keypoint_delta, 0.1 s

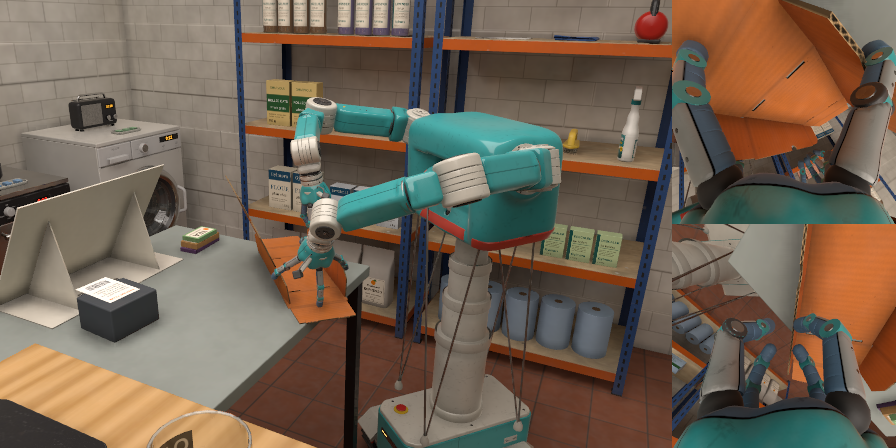R -31 523 1433, 20 98 3, -90 17 40, 33, tips 0 -22 123, 23 0 123, 0 24 123, -22 0 123. L -53 569 1235, -18 83 53, -95 0 -33, 126, tips 0 88 113, 88 0 113, 0 -88 113, -87 0 114. Base. Camera 1424, 1 34 94, 100 -2 0

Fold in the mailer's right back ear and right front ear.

R485493535489501489492500469t500500500i500500501m500500500r500500500 L500505498500499504500499503t500499501i500500500m500501501r499500500 B500500500
